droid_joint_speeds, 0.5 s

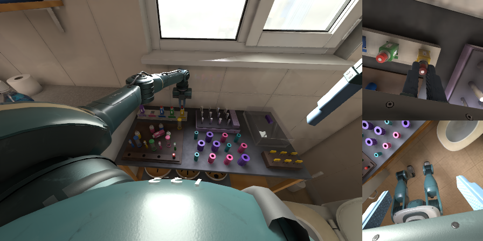R joints 133 39 -95 113 -51 98 -105, 328 -129 468, 0 0 -100, 0 -100 0, 110. L joints 75 26 -87 27 87 -76 29, 620 360 97, 0 0 -100, 47 -88 0, 13. Torso joints 444. Base. Head 32 47. Camera 97 42 604, 58 36 -73, 53 -85 0

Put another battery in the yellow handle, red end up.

[0.00, 0.00, 0.00, 0.00, 0.00, 0.00, 0.00, 0.00, -0.03, -0.06, 0.02, -0.13, 0.00, 0.03, -0.07, 0.91, 0.000, 0.000, 0.000, 0.000, 0.00, 0.00]
